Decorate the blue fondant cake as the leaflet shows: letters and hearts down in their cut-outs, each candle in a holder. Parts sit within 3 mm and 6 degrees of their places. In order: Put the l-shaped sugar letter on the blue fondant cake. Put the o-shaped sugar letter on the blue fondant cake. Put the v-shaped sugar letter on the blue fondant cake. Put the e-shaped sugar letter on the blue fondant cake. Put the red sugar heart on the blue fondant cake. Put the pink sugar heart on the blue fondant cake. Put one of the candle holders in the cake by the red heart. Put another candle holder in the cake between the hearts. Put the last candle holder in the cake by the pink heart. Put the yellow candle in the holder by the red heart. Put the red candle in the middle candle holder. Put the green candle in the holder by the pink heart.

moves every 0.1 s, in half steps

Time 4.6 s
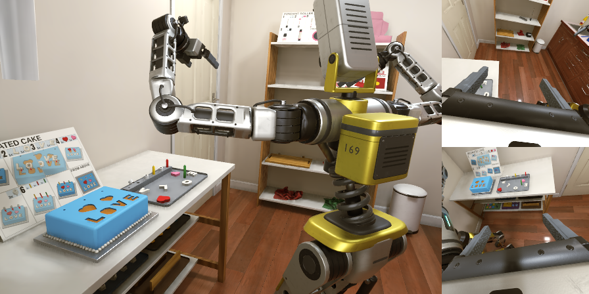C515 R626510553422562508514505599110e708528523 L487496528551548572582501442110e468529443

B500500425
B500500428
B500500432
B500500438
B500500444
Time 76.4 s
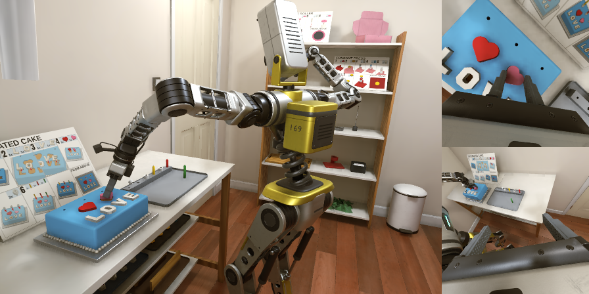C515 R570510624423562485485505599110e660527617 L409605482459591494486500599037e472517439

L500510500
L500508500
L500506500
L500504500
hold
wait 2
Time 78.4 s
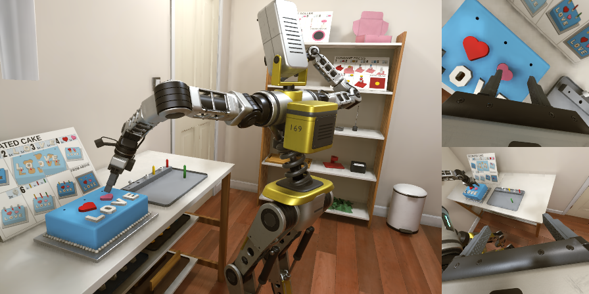C515 R570510624423562485485505599110e660527617 L409601489462592497491500600054e471518439

L493496591501516486500
L494502597499518485500
L493506599499518485500
L494510597501516488500
L496514597501516488500
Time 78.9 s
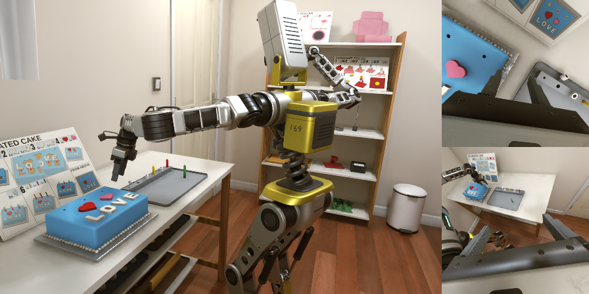C515 R570510624423562485485505599110e660527617 L407602516475597502508500600054e459538452

L496516597499518487500
L494518597499518487500
L494520595499516487500e474542595
L494524595497516487500e479530600
L495526593497518487500e486526605
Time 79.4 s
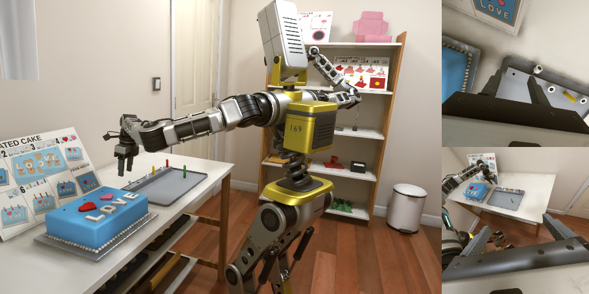C515 R570510624423562485485505599110e660528617 L406607540487599503522500597054e451552478

L496530589496518489500
L495532573496516489500
L497532554496516489500
L497528532498514491500
L497524514499508496500
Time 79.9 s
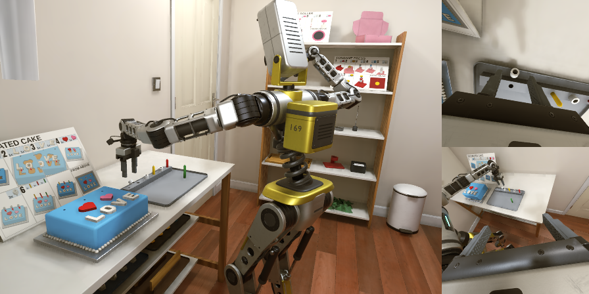C515 R570510624423562485485505599110e660527617 L405616558499600500538500592054e451556502

L498516502498504498500
hold
L500502500
hold
hold
hold
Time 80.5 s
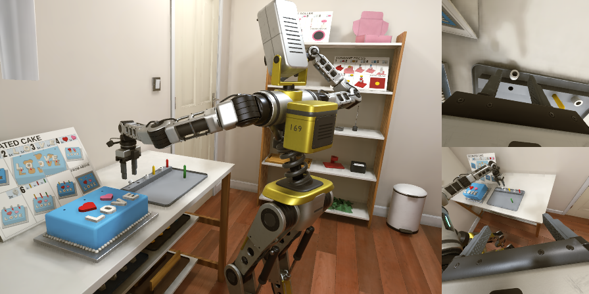C515 R570510624423562485485505599110e660527617 L404618559500600500539500592054e452556505

L500510500502500500485
L500520500
L500526500
L500526500
L500522498
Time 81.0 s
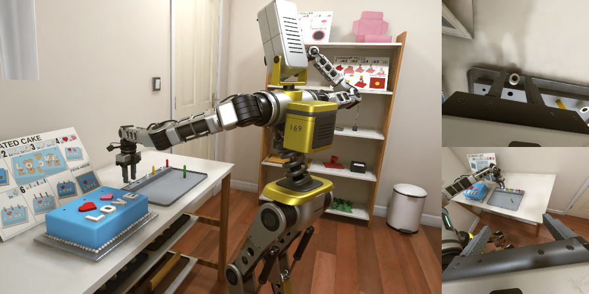C515 R570510624423562485485505599110e660527617 L404623558500600501539500592039e453558505

L500514500
hold
hold
L500500500
hold
L500500500500500500461
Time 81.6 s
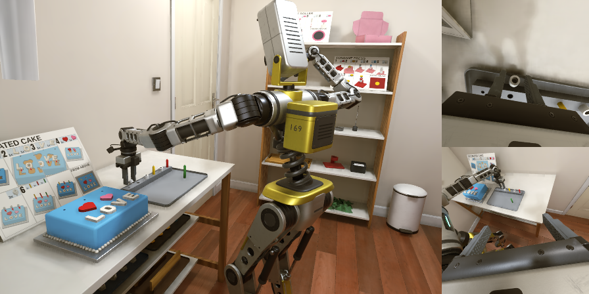C515 R570510624423562485485505599110e660527617 L404625558500600501539500592034e453558506

hold
hold
hold
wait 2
L498490502
L493478503
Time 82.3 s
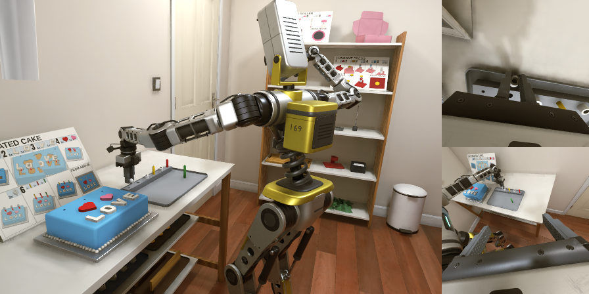C515 R570510624423562485485505599110e660527617 L404623559500600501539500592019e453558506

L493468503
L496462497
L494456478501496504500
L491454457504490511500
L486456432505486515500
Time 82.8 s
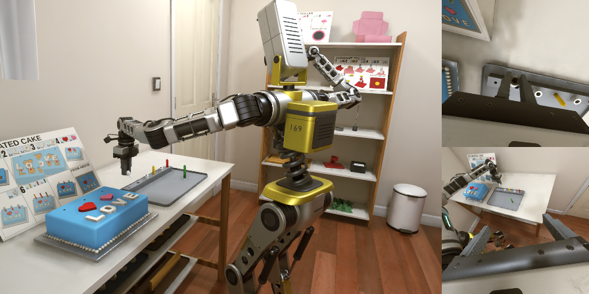C515 R570510624423562485485505599110e660527617 L402612552493600502535500594019e450555497

L484458413506484518500
L481462404508484520500
L481466404506484520500
L481468404504482519500
L482470402504482521500
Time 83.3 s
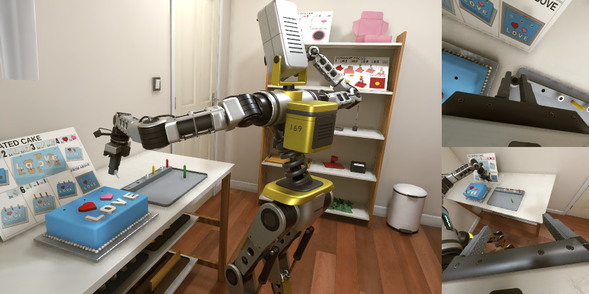C515 R570510624423562485485505599110e660527617 L397602526473596505519500598019e453547467

L480472400504484521500
L480474400504484521500
L480474402504484521500
L480476402502482521500
L478480399500482520500
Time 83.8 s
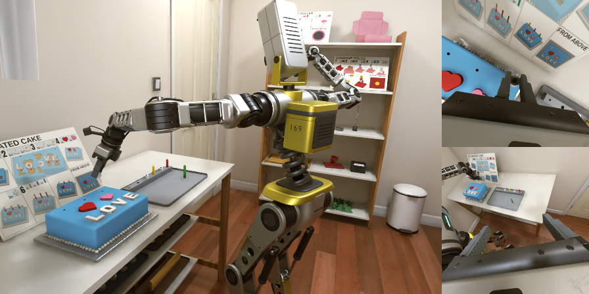C515 R570510624423562485485505599110e660527617 L391595498453588501503500600019e463531446

L478482399499484522500
L479484397499484522500
L479486397497484522500
L478490399497482522500
L478498401497482522500e524480485
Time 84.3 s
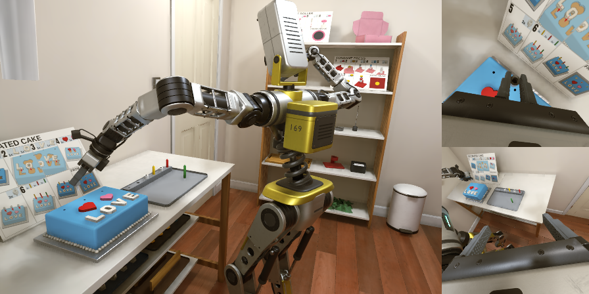C515 R570510624423562485485505599110e660527617 L386591470436576491486500599019e473516439

L481508414495482522500
L487516436496484520500
L491522463497488516500
L497522485498490512500
L499514496
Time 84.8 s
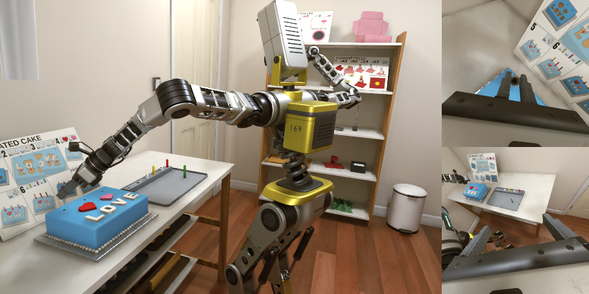C515 R570510624423562485485505599110e660527617 L383596457427566481475500597019e474517437

L500506500
L500504500
hold
hold
hold
L500502500500500502500
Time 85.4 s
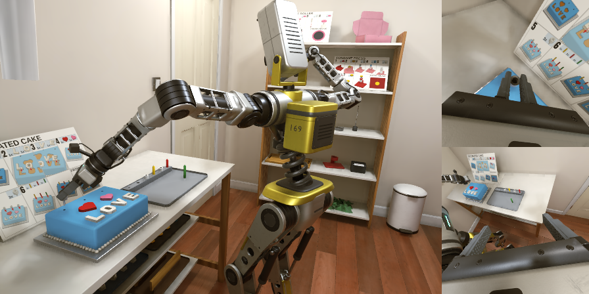C515 R570510624423562485485505599110e660527617 L383596457427566481474500597019e473518438

L500506500
L500510502
L498510502502500500500
L498510500
L500512500
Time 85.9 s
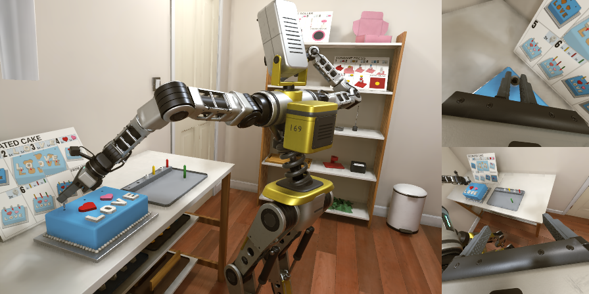C515 R570510624423562485485505599110e660527617 L383599458427565481474499597019e472519438

L500512500
L500512500
L500512500
L500512500
L500512500
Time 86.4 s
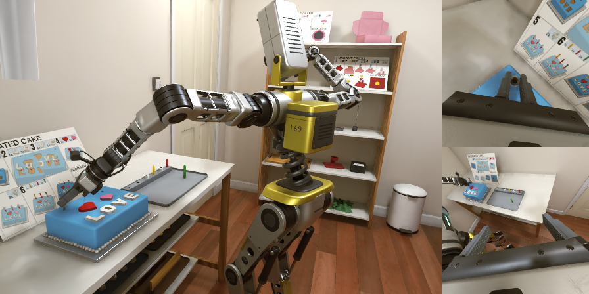C515 R570510624423562485485505599110e660527617 L383602458427565481474499597019e471521439

L500510500
L502510500
L502512500
L500510502
hold
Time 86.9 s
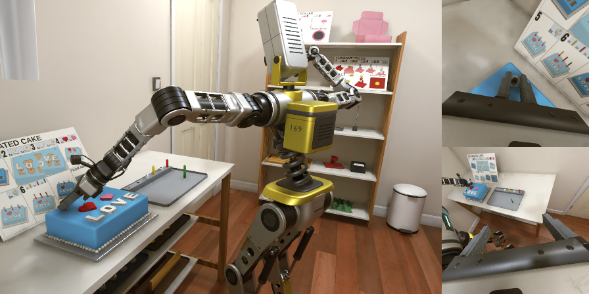C515 R570510624423562485485505599110e660527617 L383605458427565481474499597019e470523439

hold
L500502500500500500517
hold
hold
L500498500
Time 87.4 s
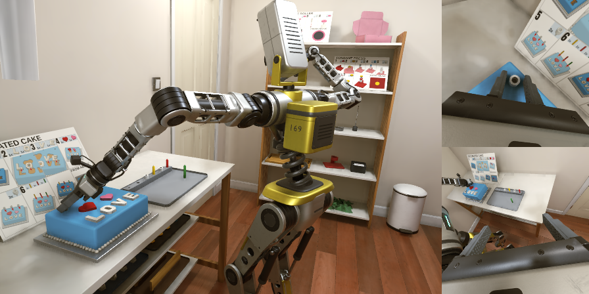C515 R570510624423562485485505599110e660527617 L383606458427565481474500597036e470523440

hold
hold
hold
L500488500500500500503
L502474502500502500500
L508468522500504498500
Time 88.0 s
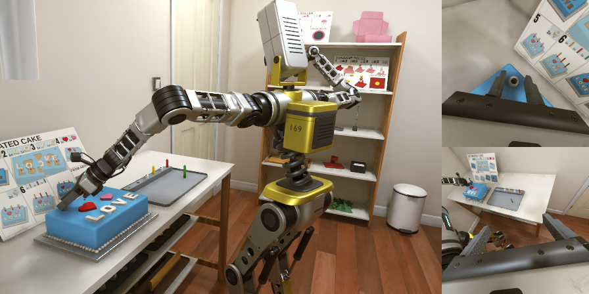C515 R570510624423562485485505599110e660527617 L383602458426565481475500597039e471521439

L515472546501508496500
L522480570501512494500
L530490590501514494500
L532496599501514494500
L532500599502514492500
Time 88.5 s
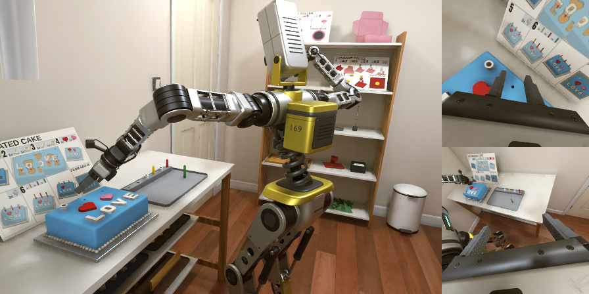C515 R570510624423562485485505599110e660527617 L389598475428568489484500599039e471521439

L533504597502514492500
L533506597500516492500
L532506599500516492500
L532508599501514494500
L532510599501514494500
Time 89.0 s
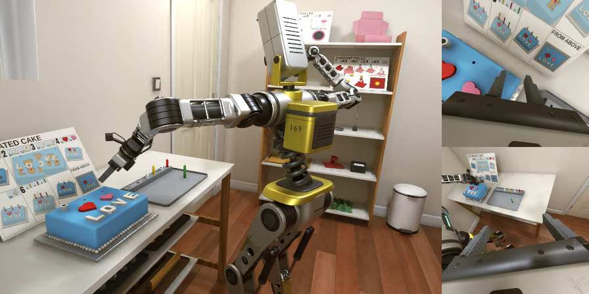C515 R570510624423562485485505599110e660527617 L399599505433574500500500600039e464530445

L533510597500516492500
L533510597500516492500
L533512597499514494500
L531514596499514494500
L531516596500516492500e476544564
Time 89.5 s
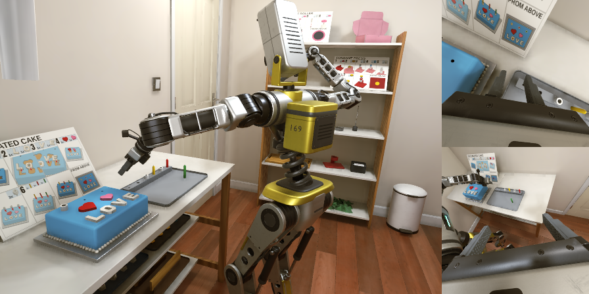C515 R570510624423562485485505599110e660527617 L408602533439579509514500599039e456544459

L533516597500514492500e477538569
L533518597497514493500
L533522595497516493500
L532524591499516494500
L527526577499514494500
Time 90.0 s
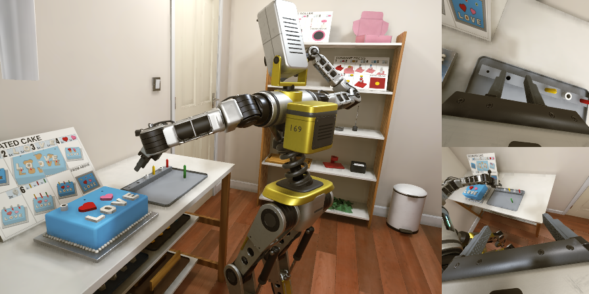C515 R570510624423562485485505599110e659528617 L416608559446583516528500596039e452555479

L520526559497514493500
L511524535499512496500
L505522515501508496500
L503516505500504498500
L502508502
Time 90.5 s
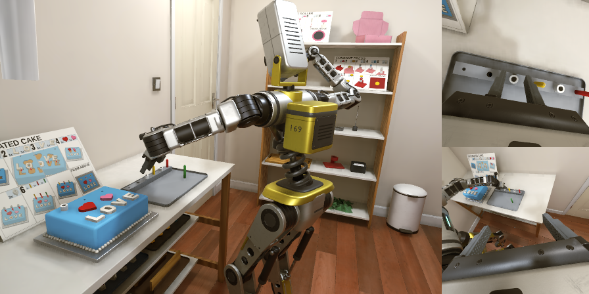C515 R570510624423562485485505599110e659528617 L419614568451585519537500593039e452559486

hold
hold
hold
L498508498
L498518498
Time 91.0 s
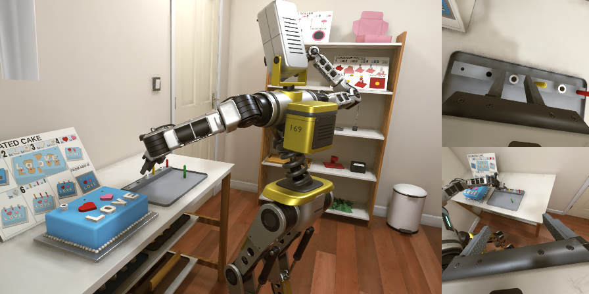C515 R570510624423562485485505599110e659528617 L419616568451585519537500593039e452559486

L500524500498500500500
L500522502
L500518500
L500512498
L500506500
